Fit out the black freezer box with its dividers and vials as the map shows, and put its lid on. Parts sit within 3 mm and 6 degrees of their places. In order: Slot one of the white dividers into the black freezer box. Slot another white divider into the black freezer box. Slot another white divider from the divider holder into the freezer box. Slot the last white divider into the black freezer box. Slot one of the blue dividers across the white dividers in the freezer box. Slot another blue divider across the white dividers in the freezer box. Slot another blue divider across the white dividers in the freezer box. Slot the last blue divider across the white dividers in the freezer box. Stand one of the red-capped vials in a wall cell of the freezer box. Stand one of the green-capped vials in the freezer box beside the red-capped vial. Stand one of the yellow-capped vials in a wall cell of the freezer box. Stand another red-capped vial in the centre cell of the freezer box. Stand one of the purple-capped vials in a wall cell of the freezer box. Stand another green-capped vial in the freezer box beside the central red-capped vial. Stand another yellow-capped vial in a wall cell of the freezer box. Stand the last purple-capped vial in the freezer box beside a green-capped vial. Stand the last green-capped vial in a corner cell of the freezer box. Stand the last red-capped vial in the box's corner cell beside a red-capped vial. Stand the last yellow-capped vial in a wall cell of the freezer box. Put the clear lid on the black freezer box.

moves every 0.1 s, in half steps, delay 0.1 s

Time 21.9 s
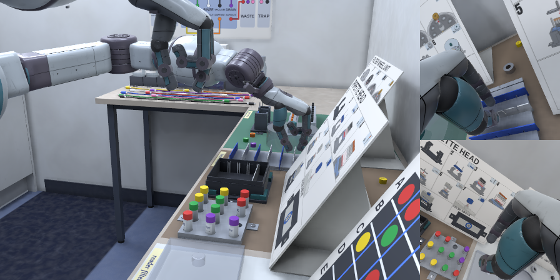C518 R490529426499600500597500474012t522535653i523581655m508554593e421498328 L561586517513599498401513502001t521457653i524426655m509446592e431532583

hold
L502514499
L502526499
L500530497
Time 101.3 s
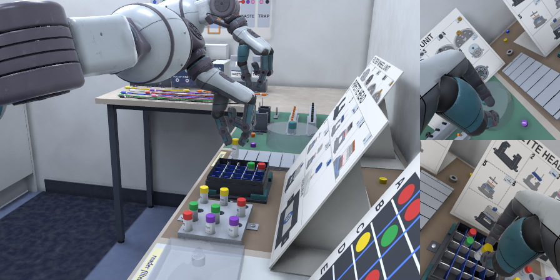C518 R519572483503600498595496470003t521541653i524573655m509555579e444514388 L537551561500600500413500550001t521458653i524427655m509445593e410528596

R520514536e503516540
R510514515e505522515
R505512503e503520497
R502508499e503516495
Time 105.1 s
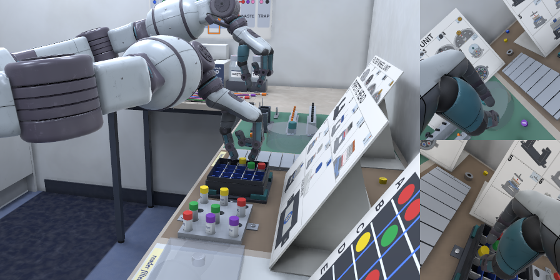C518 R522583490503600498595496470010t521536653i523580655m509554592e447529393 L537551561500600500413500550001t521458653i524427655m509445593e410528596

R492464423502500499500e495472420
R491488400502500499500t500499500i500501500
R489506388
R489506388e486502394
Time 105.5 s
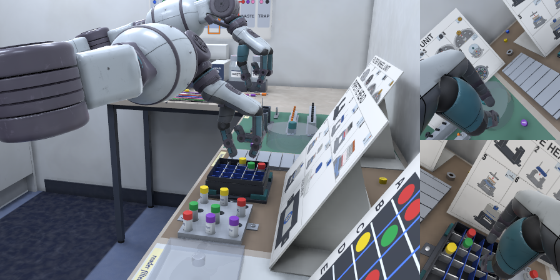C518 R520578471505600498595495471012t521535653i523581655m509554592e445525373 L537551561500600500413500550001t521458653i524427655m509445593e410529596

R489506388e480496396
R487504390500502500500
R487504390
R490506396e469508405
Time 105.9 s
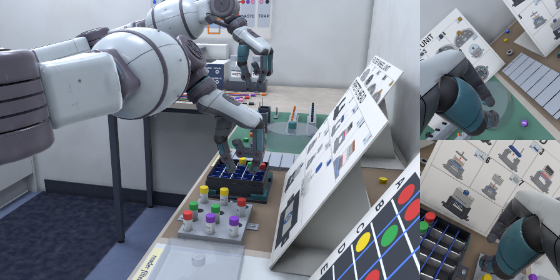C518 R518579449506600499595494470012t521535653i523581655m509554593e441525351 L536551561500600499413500550001t521458653i524427655m509445593e410529596

R494516419e474504430
R494526447
R496528477
R501522492
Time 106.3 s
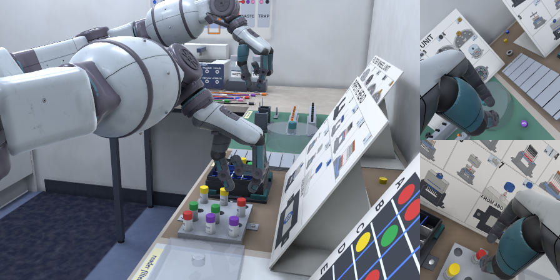C518 R516582436505600499595495470012t521535653i523581655m509554593e437526341 L536550561500600500413500550001t521458653i524427655m509445593e410528596

hold
hold
hold
hold
hold
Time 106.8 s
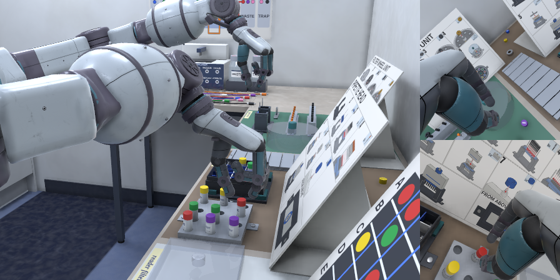C518 R517584436505600499595495470012t521535653i523581655m509554593e437528340 L537551561500600500413500550001t521458653i524427655m509445593e410528596

R500514500499500498500
R500526500
R498530501
R501520502
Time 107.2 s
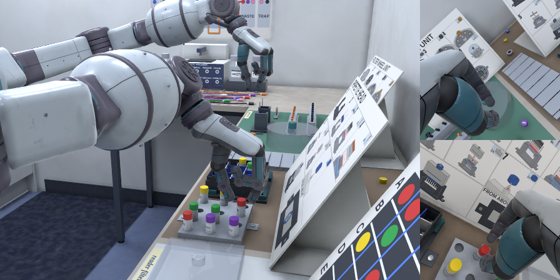C518 R517588436506600498595494470012t521535653i523581655m509554593e437530340 L537551561500600500413500550001t521458653i524427655m509445593e410528596

hold
hold
hold
Rt500503500i500496500
Rt500505500i500495500
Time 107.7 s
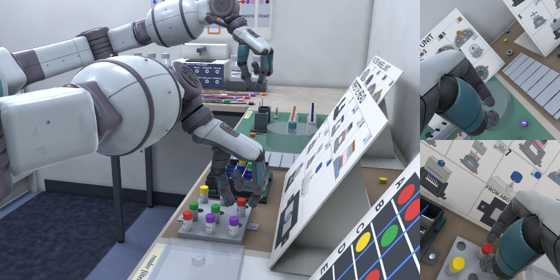C518 R517589436506600498595494470012t521535653i523581655m509554593e437531340 L537551561500600500413500550001t521458653i524427655m509445593e410528596

Ri500495500
Rt501504500i501494500
Rt500504500i500494500
Rt500499500i500499500
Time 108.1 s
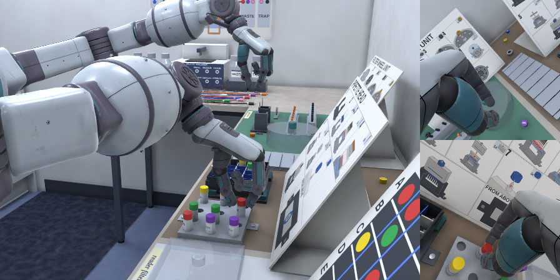C518 R517589436506600498595494470005t521540653i524576655m509554593e437531340 L537551561500600500413500550001t521458653i524427655m509445593e410528596

Rt501505499i501495498m500500499
Rt501510497i502490496m500500496
Rt501514495i502487495
Rt501514496m500500496
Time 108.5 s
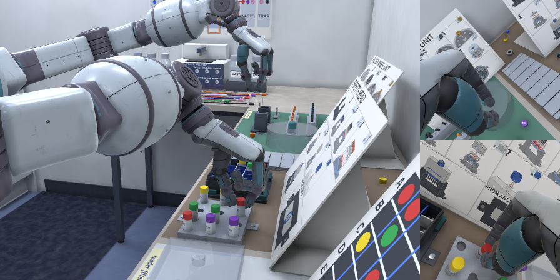C518 R517589436506600498595494470003t521540653i524573655m509554591e437531340 L537551561500600500413500550001t521458653i524427655m509445593e410528596

R500490500i502487496m500500496
R500474500m500500496e498482501
R500448503m500500496e497466503
R499426511e499458511
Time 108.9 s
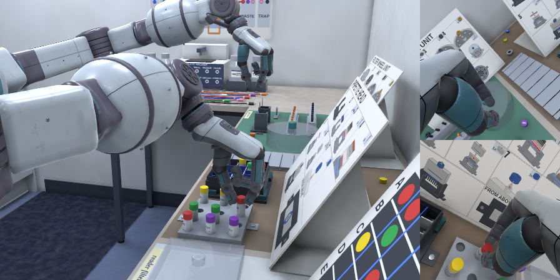C518 R517587436506600498595494470002t521541653i524573655m509554586e437530340 L537551561500600500413500550001t521458653i524427655m509445593e410528596

R500422534t502513496m500500496e505460527
R503440568e519468563
R506466600e527478587
R507490615m500501498e531490605
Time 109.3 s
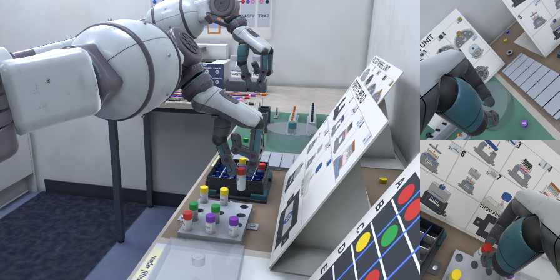C518 R517573442506600498595494470002t521541653i524573655m509554581e438522346 L536550561500600500413500550001t521458653i524427655m509445593e410528596

R508496617e526492604
R505502614e522500602
R506500603502498499500e517502594
R504508581e512508576
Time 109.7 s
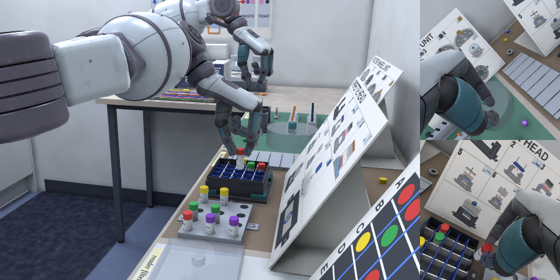C518 R518572468505600498595494470003t521541653i524573655m509555579e445521373 L537551561500600500413500550001t521458653i524427655m509445593e410529596

R503512553e506506547
R501516526
R501514507
hold
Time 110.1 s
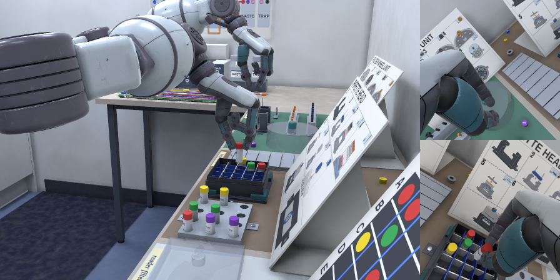C518 R519574478505600498595494470003t521541653i524573655m509555579e446522379 L537551561500600500413500550001t521458653i524427655m509445593e410528596

hold
hold
R500510500
R500520497498500501500
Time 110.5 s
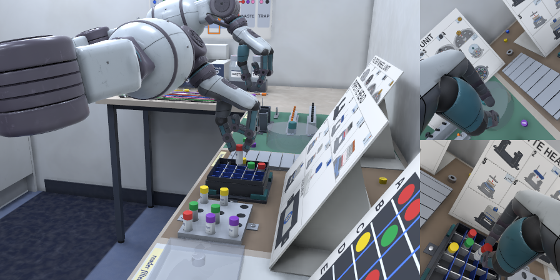C518 R519575478506600499595494470003t521541653i524573655m509555579e446523379 L537551561500600500413500550001t521458653i524427655m509445593e409528596

R500528497
R502528499
R500530500
R500530500
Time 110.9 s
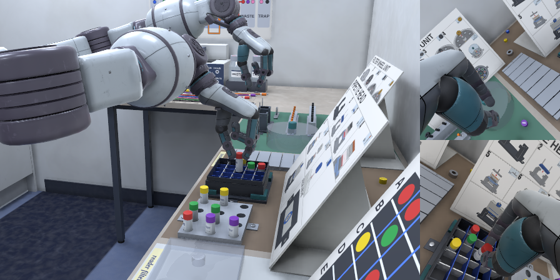C518 R519581478505600498595494471003t521541653i524573655m509555579e446526379 L537551561500600500413500550001t521458653i524427655m509445593e409528596

R500532500
R500530500e503512503
R500524500e501504502
R500514500t502510497i502490497
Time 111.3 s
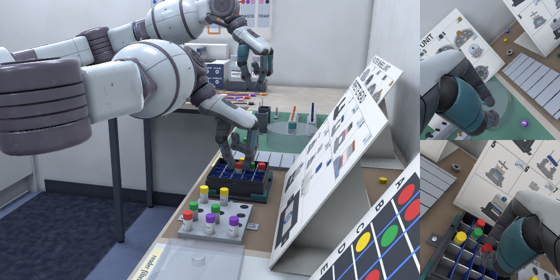C518 R519587478505600498595494470003t521541653i524573655m509555579e447528379 L537551561500600500413500550001t521458653i524427655m509445593e410528596

Rt501503499i501497499
Rt500499500i499500500
Ri499500500
Rt500499500i500501500
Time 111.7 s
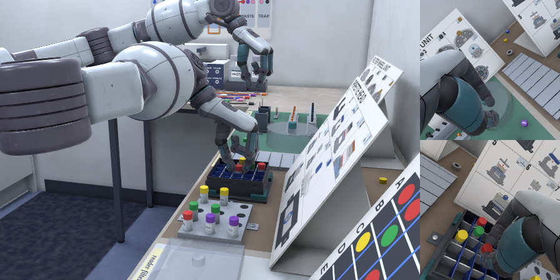C518 R519587478505600498595494470005t521540653i524574655m509555579e447529379 L536550561500600500413500550001t521458653i524427655m509445593e410529596

Rt500499500
Rt500497500i500503500
Rt500497500i499503499
Rm500500501
Ri499502500m500498504
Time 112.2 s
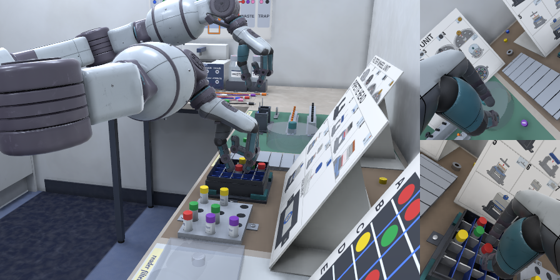C518 R519588478505600498595494470009t521537653i524577655m509555579e447529379 L537551561500600500413500550001t521458653i524427655m509445593e410529596

Rm500499509
Rm500500506
Ri500501500m500500503
Rm499500503
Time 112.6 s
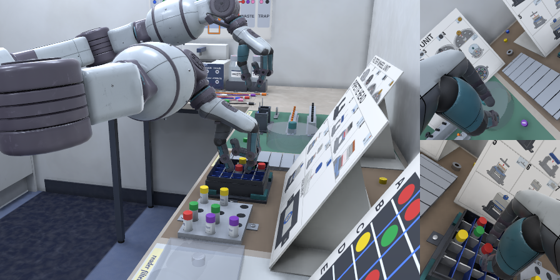C518 R519588478505600498595494470010t521536653i523579655m509554587e447529379 L537551561500600500413500550001t521458653i524427655m509445593e410529596

hold
Rm500500503
R500492500498500501500m500500503
R501478502
